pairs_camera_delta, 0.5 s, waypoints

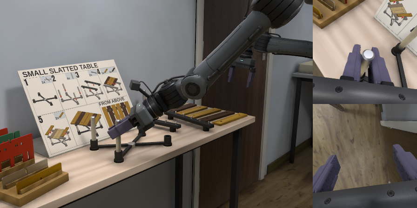R 405 -105 1702, -16 96 23, -71 -27 65, 94. L -125 82 1025, -84 53 11, -3 -24 97, 18. Base. Camera 415, 0 -97 -24

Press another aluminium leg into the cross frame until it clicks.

R: position x=+0 y=+0 z=+0 | L: position x=+0 y=+11 z=+3 grip=-18 | base forward=+0 left=+0 turn_left=+0.0
